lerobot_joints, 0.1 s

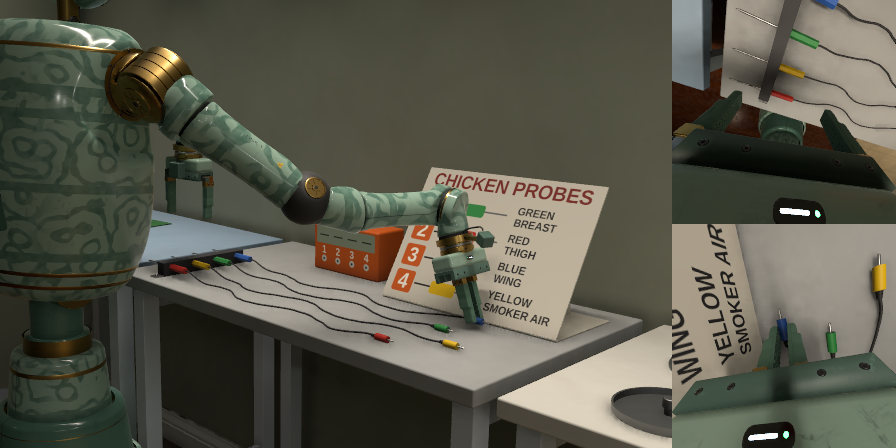R joints 39 38 -1 48 43 -99 104, 468 -630 24, -3 -34 -94, -100 10 0, 11. L joints 89 27 -98 109 112 -98 113, 405 78 151, 0 1 -100, 0 -100 -1, 110. Torso joints 379. Base. Camera -872 -1364 461, 77 61 -17, 62 -78 1
{"right_j1.pos": 39.4, "right_j2.pos": 37.7, "right_j3.pos": -1.2, "right_j4.pos": 48.3, "right_j5.pos": 42.9, "right_j6.pos": -99.5, "right_j7.pos": 104.4, "right_grip.pos": 10, "left_j1.pos": 89.5, "left_j2.pos": 26.7, "left_j3.pos": -98.3, "left_j4.pos": 108.8, "left_j5.pos": 111.9, "left_j6.pos": -98.3, "left_j7.pos": 113.1, "left_grip.pos": 100, "t1.pos": 379.5, "forward.pos": 0.0, "left.pos": 0.0, "turn_left.pos": 0.0}

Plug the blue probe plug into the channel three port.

{"right_j1.pos": 35.4, "right_j2.pos": 37.1, "right_j3.pos": 2.5, "right_j4.pos": 61.6, "right_j5.pos": 47.7, "right_j6.pos": -111.1, "right_j7.pos": 106.2, "right_grip.pos": 0, "left_j1.pos": 89.5, "left_j2.pos": 26.8, "left_j3.pos": -98.3, "left_j4.pos": 108.8, "left_j5.pos": 111.9, "left_j6.pos": -98.3, "left_j7.pos": 113.1, "left_grip.pos": 100, "t1.pos": 379.6, "forward.pos": 0.0, "left.pos": 0.0, "turn_left.pos": 0.0}
